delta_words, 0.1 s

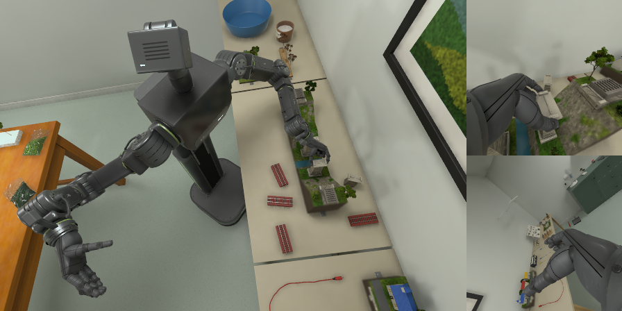R -333 517 -3, 98 10 -14, -16 22 -96, 81, tips 13 -10 103, 18 89 104, 3 90 105, -11 90 102, -24 88 86. L 285 957 410, 7 75 -66, -99 -2 -12, 35, tips 12 -7 105, 13 -72 105, 6 -38 53, -8 -36 47, -18 -35 43. Base. Camera 1115, -9 90 43, 100 10 0

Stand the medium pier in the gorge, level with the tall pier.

R right 0 tipaway 0 L down 6 tipaway 1 close 15t501482498i502518498m500500500r500500500l500500500 B500500500
